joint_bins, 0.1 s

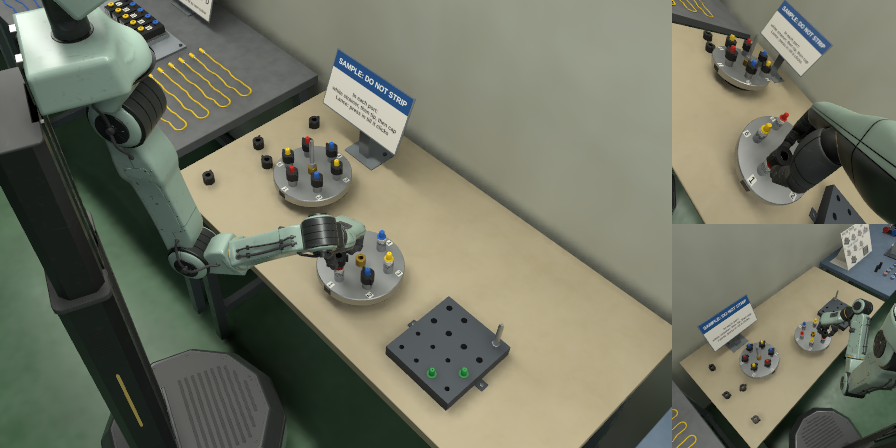R joints 39 4 120 40 -111 -60, 451 -138 1013, 0 1 -100, 77 64 1, 16, tips 20 33 148, 20 81 149, 8 54 76, -13 52 68. Torso joints 768. Base. Camera 41 -1093 2328, 25 60 -75, 92 -39 0

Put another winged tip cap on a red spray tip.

128 127 127 127 130 128 2 128 128 128 128 128 128 128 128 128 128 128 128 128 128 128 128
